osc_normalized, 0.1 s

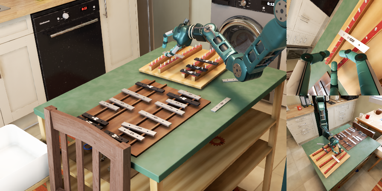R 730 74 98, 62 32 -72, -62 -37 -69, 31, tips 0 -23 152, 21 12 152, -21 12 153. Base. Camera -758 879 802, 80 -36 -48, -43 -90 -5

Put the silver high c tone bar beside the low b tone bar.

[-0.130, 0.116, 0.004, 0.061, -0.087, 0.003, 0.58, 0.000, 0.000, 0.000, 0.000, 0.000, 0.000, 0.000, 0.000, 0.000, 0.000, 0.000, 0.000]
